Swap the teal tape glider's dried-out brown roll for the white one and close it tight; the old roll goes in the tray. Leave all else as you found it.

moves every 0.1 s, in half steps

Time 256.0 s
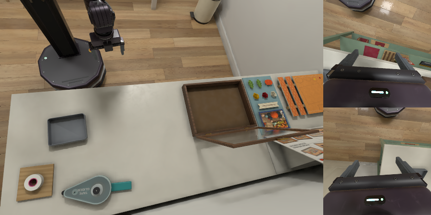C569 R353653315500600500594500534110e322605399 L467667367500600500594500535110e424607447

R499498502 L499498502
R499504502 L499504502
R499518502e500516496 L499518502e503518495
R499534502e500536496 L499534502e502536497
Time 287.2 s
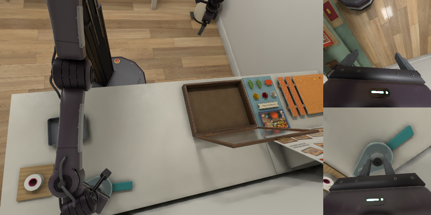C569 R469682223501600500582500443036e457610311 L594685448500600500531500595110e505626463

R501498503499606502500
R500498504500606500500
R498498503500606500500
R497496501499606502500
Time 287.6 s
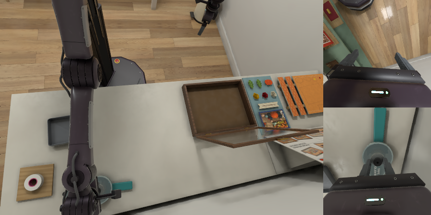C569 R469682223501600500514500401036e461611313 L594685448500600500531500595110e505626463

R499498502499608502500
R499498502500606500500
R498498503500594500500
R498498503499578502464e512490491
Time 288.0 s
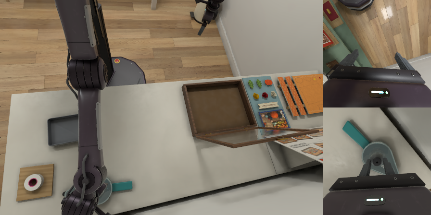C569 R469682223501600500439501421036e466609311 L594685448500600500531500595110e505626463

R499496502499548502500
R498496503500518500500
R498498503500504500500
hold
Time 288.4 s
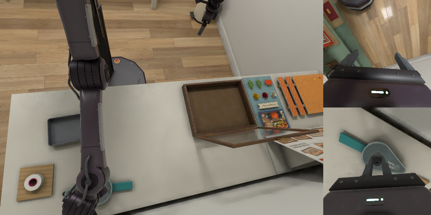C569 R469682223500600500423500436024e467609311 L594685448500600500531500595110e505625463

hold
hold
hold
R499502502500492500500
R499506502500478500500
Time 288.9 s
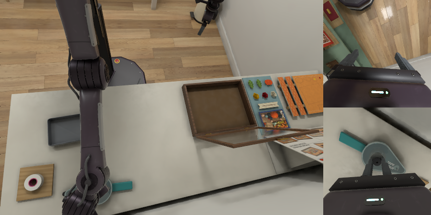C569 R469682223500600500426500433024e467609310 L594685448500600500531500595110e505625463

R499506502500442500500
R499506502500408500500
R499506502500394500500
R498506503500390500500
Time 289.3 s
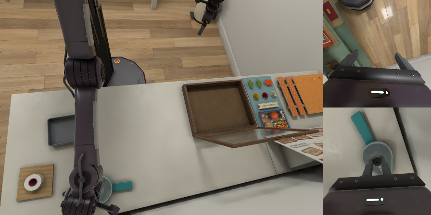C569 R469682223500600500484500401024e463610312 L594685448500600500531500595110e505625463

R500506504500390500500
R500506504500390500500
R500506504500390500500
R499506506500390500500
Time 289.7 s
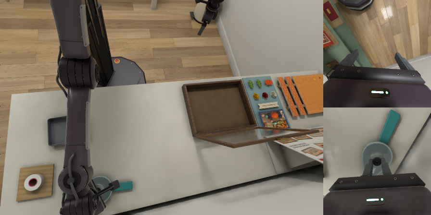C569 R469682223500600500562500422024e459610312 L594685448500600500531500595110e505625463

R499506506500390500500e474488484
R499506506500390500500
R497506505500390500500
R497506505500390500500
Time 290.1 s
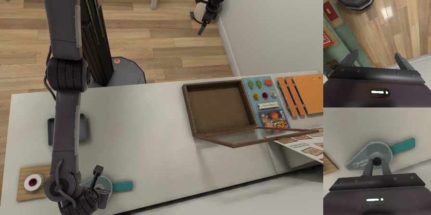C569 R469682223500600500600500493024e454607308 L594685448500600500531500595110e505625463

R497506505500390500500
R497506505500390500500
R497506505500390500500
R497506505500390500500
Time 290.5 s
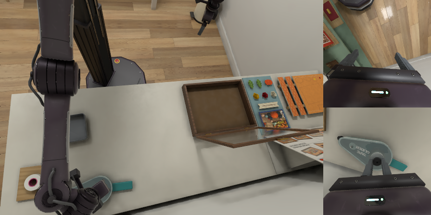C569 R469682223500600500572500569024e451601302 L594685448500600500531500595110e505625463

R497506505500390500500
R497506505499390502500
R497506505499390502500
R495506504500390500500
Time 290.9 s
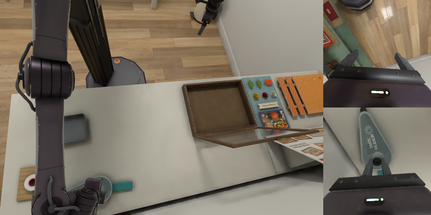C569 R469682223500600500498500600024e449595297 L594685448500600500531500595110e505625463

R495506504500390500500
R495506504499390502500
R495506504499390502500
R496506502500396500500
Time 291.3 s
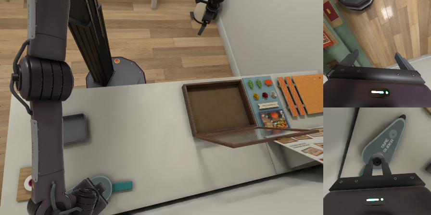C569 R469682223500600500425500566024e450590294 L594685448500600500531500595110e505625463

R496504502500420500500
R498502503499448502515
R498500503499474502512
hold
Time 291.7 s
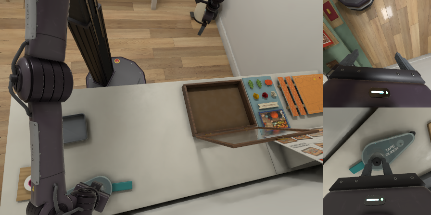C569 R469682223500600500408500538035e450588293 L594685448500600500531500595110e505625463

R498500503
R500496504500506500500
R500494504500532500500e499508506
R498494503498564499500
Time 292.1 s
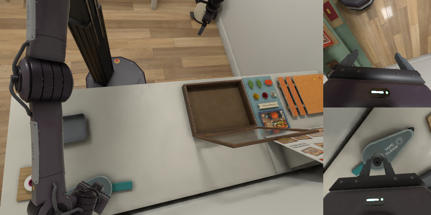C569 R469682223500600500416500554036e450589294 L594685448500600500531500595110e505625463

R497498505498586499500
R500498504500598500500
R498498503500604500500
R500498504500604500500
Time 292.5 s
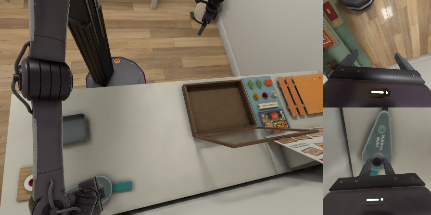C569 R469682223500600500475500597036e449592296 L594685448500600500531500595110e505625463

R500498504500604500500
R498496503500604500500
R498498503500604500500e506526518
R500498504500604500500
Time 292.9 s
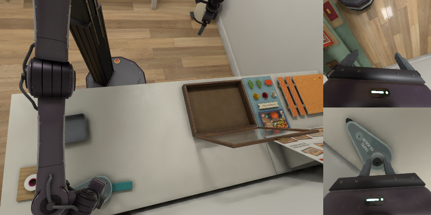C569 R469682223500600500552500585036e449597299 L594685448500600500531500595110e505625463

R500498504500604500500
R499496502498604499500
R498498503498604499500
R498498503500604500500
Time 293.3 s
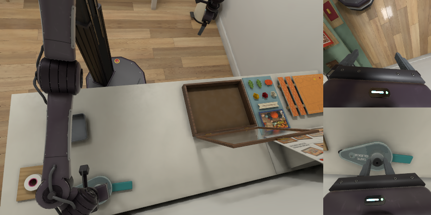C569 R469682223500600500598500521036e451604304 L594685448500600500531500595110e505626463

R499496502500604500500
R501498503500604500500
R501498503500602500500
R499498502499602502500
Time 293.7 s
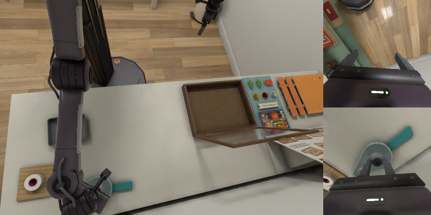C569 R469682223500600500583500444036e456609309 L594685448500600500531500595110e505626463

R498498503499604502500
R500498504500602500500
R499496502500602500500
R499498502499604502500
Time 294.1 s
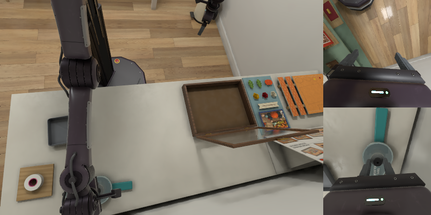C569 R469682223500600501517500402036e460611312 L594685448500600500531500595110e505626463

R499498502499604502500
R498498503499600502500
R499496502500590500500
R499498502500576500464
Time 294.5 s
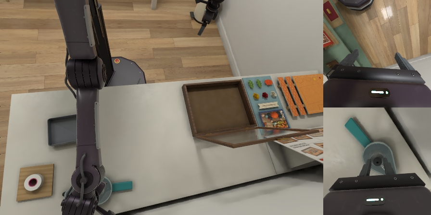C569 R469682223501600500447501415036e464610312 L594685448500600500531500595110e505626463

R498498503499546502500
R498498503499518502500
hold
hold
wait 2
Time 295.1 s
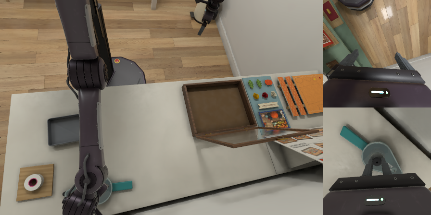C569 R469682224500600500435500424025e466610311 L594685448500600500531500595110e505626463

R499500502500492500500
R499504502500478500500
R498506503500444500500
R498506503500412500500
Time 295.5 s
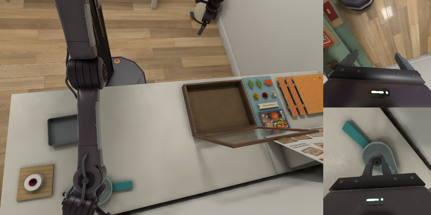C569 R469682223500600500453500412025e465610311 L594685448500600500531500595110e505626463

R498506503500398500500
R498506503500394500500e475504503
R498506503500394500500
R498506503500394500500
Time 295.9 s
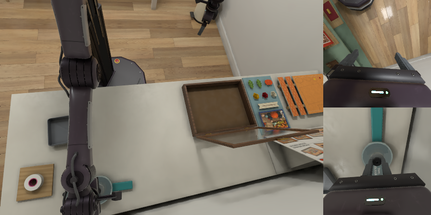C569 R469682223500600500529500404025e460611312 L594685448500600500531500595110e505626463

R498506503500394500500
R499506506500394500500
R497506505500394500500
R497506505500394500500e477480477
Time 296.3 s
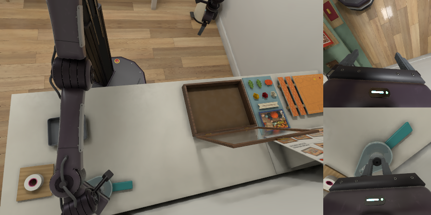C569 R469682223500600500589500455025e456609309 L594685448500600500531500595110e505626463

R497506505500394500500
R497506505500394500500
R497506505500394500500
R497506505502394501500
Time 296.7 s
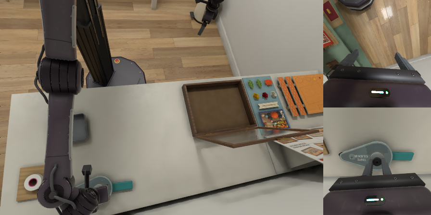C569 R469682223500600499595500532025e451603304 L594685448500600500531500595110e505626463

R497506505502394501500
R497506505500394500500
R497506505499394502500
R497506505499394502500
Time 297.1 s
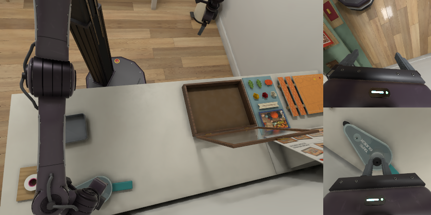C569 R469682223500600500542500591025e449596298 L594685448500600500531500595110e505626463

R497506505499396502500
R495506504499396502500
R495506504499394502500
R495506504499394502500
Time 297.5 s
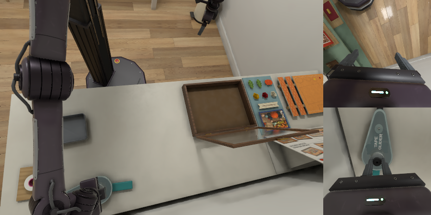C569 R469682223500600500465500594025e450591295 L594685448500600500531500595110e505626463

R495506504499394502500
R495504504499398502500
R495502504500422500500
R495500504500450500500
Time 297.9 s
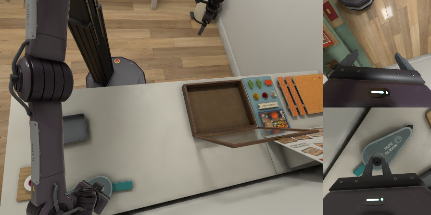C569 R469682223500600500412500548025e450588293 L594685448500600500531500595110e505626463

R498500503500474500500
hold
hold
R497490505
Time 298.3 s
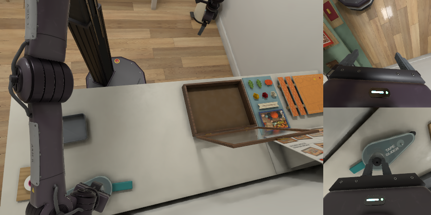C569 R469682223501600500407500538025e451588293 L594685448500600500531500595110e505626463

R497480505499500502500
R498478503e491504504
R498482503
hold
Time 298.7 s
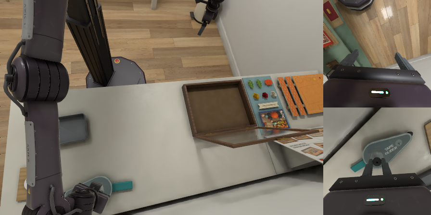C569 R469679223500600500407500538025e448588293 L594685448500600500531500595110e505626463

hold
hold
R496496507500512500500
R489496510500526500500
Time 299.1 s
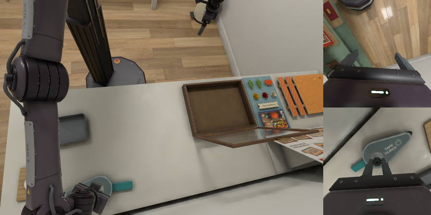C569 R469678223500600500409500541025e448588293 L594685448500600500531500595110e505626463

R485498514500546500500
R479498515500564500500
R475498518498576499500
R474498519498584499500
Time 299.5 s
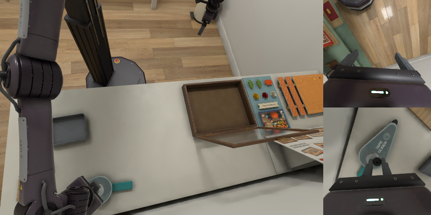C569 R464678226500600500436500577025e442592296 L594685448500600500531500595110e505626463

R474498519500586500500e484526523
R474496519501586498500
R474498519501584498500
R474498517500584500500
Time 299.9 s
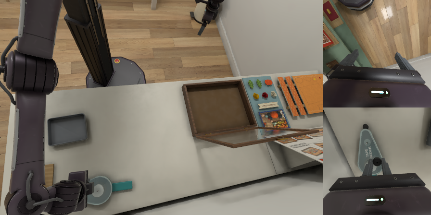C569 R459678229501600500497500600025e438597302 L594685448500600500531500595110e505625463

R474498519502586501500
R474498519502586501500
R475498518500584500500e502530527
R475498518500584500500
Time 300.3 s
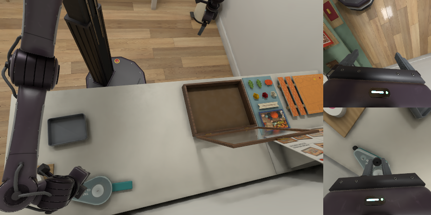C569 R453678233500600500559500581025e437603307 L594685448500600500531500595110e505626463

R474500519500586500500
R474498517499584502500e516532531
R475498515499584502500e536542541
R475498518500586500500e541540541
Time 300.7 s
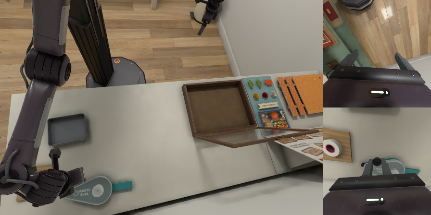C569 R448678236500600500596500528025e441611315 L594685448500600500531500595110e505625463

R474500519500586500500
R472502518500584500500
R475506518500584500500
R476514516499580502500
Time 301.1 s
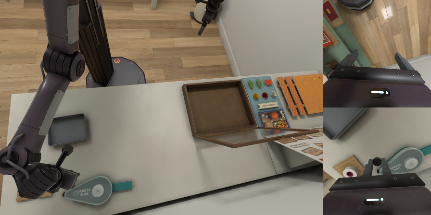C569 R442679240501600500593499463025e446617323 L594685448500600500531500595110e505625463

R480530514499566502500
R484544511500546500500
R491546506500524500500
R496542502
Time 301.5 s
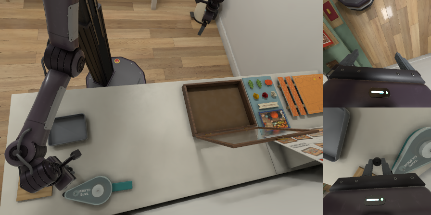C569 R439688242500600501573501432025e444618326 L594685448500600500531500595110e505625463

R499530502
R499518502498500499515
R499506502
R499500502
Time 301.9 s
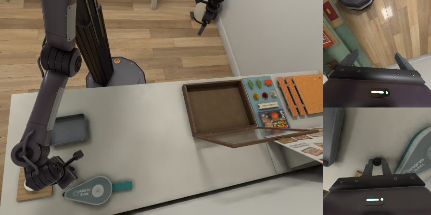C569 R439693242500600500573500431025e442618326 L594685448500600500531500595110e505625463

hold
hold
hold
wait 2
R501484503500500500522
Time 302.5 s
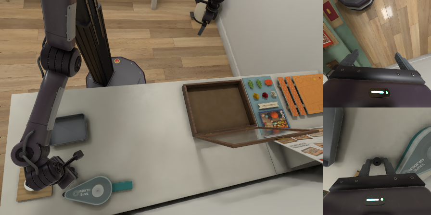C569 R439693242500600500573500431040e442618326 L594685448500600500531500595110e505625463

R502466501500502500500
R510446495500512500500
R523434488500528500500
R546446474500554500500
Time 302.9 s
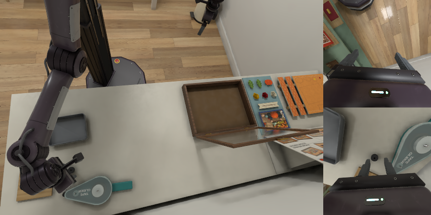C569 R441683240500600500565500424048e448619326 L594685448500600500531500595110e505625463

R565466462500574500500
R571484456500580500500
R570496458500580500500
R562498463500572500500
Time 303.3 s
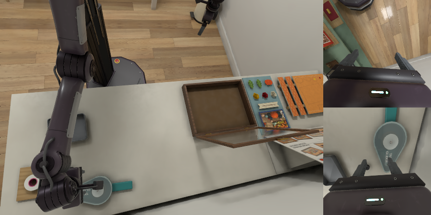C569 R457679231500600500511500401062e455616320 L594685448500600500531500595110e505625463

R551496470500560500500
R541496475497548501500
R532496482497538501500
R521498489498526499500
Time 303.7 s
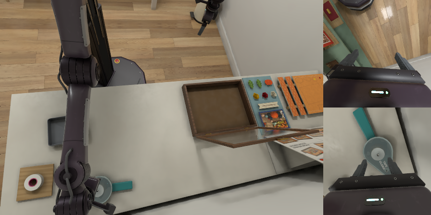C569 R466679225500600500475500403062e459612314 L594685448500600500531500595110e505625463

R511496493498514499500
R505498499500506500500
hold
hold
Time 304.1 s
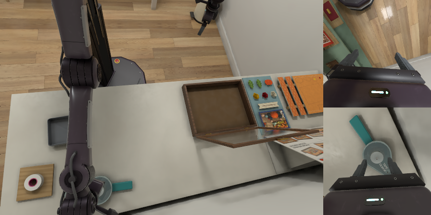C569 R468679223500600500465500406062e460611313 L594685448500600500531500595110e505625463

hold
hold
R500508504
R501518503
R502526501e495492490
